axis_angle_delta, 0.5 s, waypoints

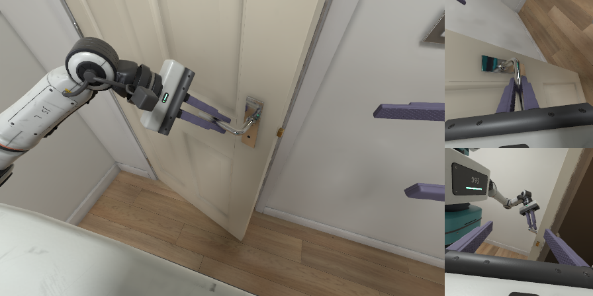R 387 -170 1110, -15 99 -7, 98 16 10, 128. L 450 124 1012, 40 -65 -65, -71 23 -67, 16. Camera 142 23 1315, 60 19 -77, 31 -95 0

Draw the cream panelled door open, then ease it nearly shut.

right position: 0.0 0.0 0.0; rotation: 0.46 0.68 0.57 0.1
left position: 6.2 -2.2 0.0; rotation: 0.04 -0.10 0.99 5.3; gripper: 0.0
